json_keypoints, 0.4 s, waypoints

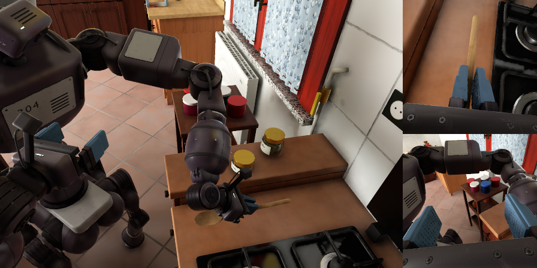R 495 -77 430, -29 95 -7, 95 30 4, 94. L 778 186 108, 55 62 -57, 75 -66 0, 10. Camera 911 -270 776, -42 63 -65, 83 55 0
{"right": {"points": [530.2, -191.6, 437.9, 440.5, -94.2, 427.6, 549.3, -60.3, 432.2]}, "left": {"points": [712.3, 111.5, 175.7, 789.0, 175.6, 107.6, 766.5, 195.6, 107.7]}}

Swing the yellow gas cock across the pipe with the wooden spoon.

{"right": {"points": [530.1, -191.9, 437.8, 440.4, -94.5, 427.5, 549.2, -60.6, 432.1]}, "left": {"points": [704.4, 141.9, 208.4, 776.9, 208.9, 139.5, 761.9, 222.2, 139.6]}}
